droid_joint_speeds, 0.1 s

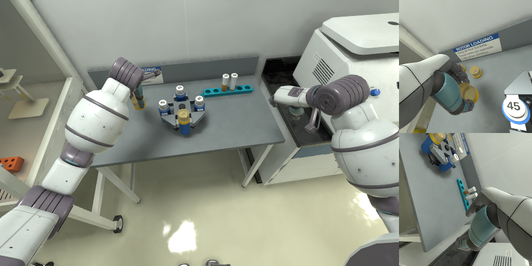R joints 17 41 1 126 37 -76 -25, 592 -361 967, 28 -33 -90, 77 64 0, 42, tips 21 16 153, 21 100 155, 8 55 93. L joints 43 26 -29 103 4 -95 58, 737 233 912, 1 0 -100, -84 -54 -1, 42, tips 22 -26 153, 33 -89 154, 9 -90 155. Torso joints 535. Base. Camera 142 -4 1500, 56 -4 -83, -6 -100 0

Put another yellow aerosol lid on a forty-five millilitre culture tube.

[0.01, 0.01, 0.01, 0.00, 0.01, 0.00, 0.00, 0.65, 0.000, 0.000, 0.000, 0.000, 0.000, 0.000, 0.000, 0.000, 0.000, 0.28, -0.44, -0.14, -0.01, -0.47, -0.85, 0.54, 0.77, 0.000, 0.000, 0.000, 0.000, 0.000, 0.000, 0.000, 0.000, 0.000, -0.004, 0.000, 0.000, 0.00]
